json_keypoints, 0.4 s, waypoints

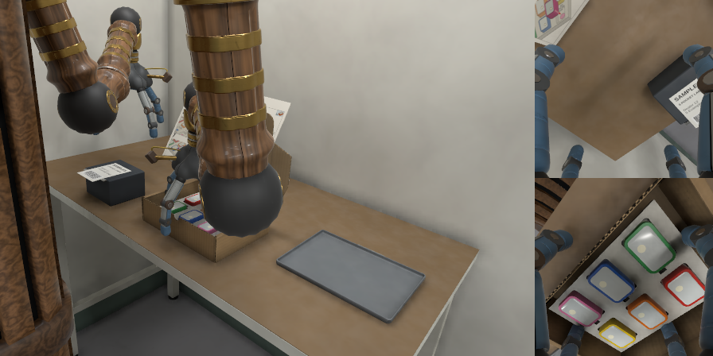R 391 48 845, 0 0 -100, 100 -1 0, 178, tips 0 -98 179, 105 0 177, 0 99 179, -105 0 177. L 476 440 967, 0 0 -100, 0 -100 0, 195, tips 0 110 179, 110 0 179, 0 -110 179, -110 0 179. Base. Camera -220 -588 1319, 75 54 -38, 61 -78 9
{"right": {"points": [391.4, 48.7, 965.0, 292.2, 48.9, 845.1, 490.4, 47.3, 845.0], "thumb": [0.0, -98.3, 178.9], "index": [105.4, -0.3, 177.2], "middle": [0.0, 99.5, 178.8], "ring": [-104.7, -0.3, 177.4]}, "left": {"points": [476.1, 439.7, 1086.9, 475.8, 332.0, 966.9, 475.8, 547.4, 966.9], "thumb": [0.0, 109.8, 178.8], "index": [109.7, 0.0, 178.8], "middle": [0.0, -109.8, 178.8], "ring": [-109.8, 0.0, 178.8]}, "base": [0.0, 0.0, 0.000]}

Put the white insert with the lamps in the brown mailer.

{"right": {"points": [390.9, 48.4, 942.8, 299.3, 49.0, 822.7, 482.7, 47.6, 822.8], "thumb": [0.0, -98.4, 178.9], "index": [50.5, 7.7, 179.2], "middle": [1.9, 77.5, 181.8], "ring": [-50.7, 5.6, 179.4]}, "left": {"points": [475.9, 439.8, 1086.9, 475.7, 332.1, 966.8, 475.7, 547.5, 966.9]}, "base": [-0.2, -0.1, 0.000]}
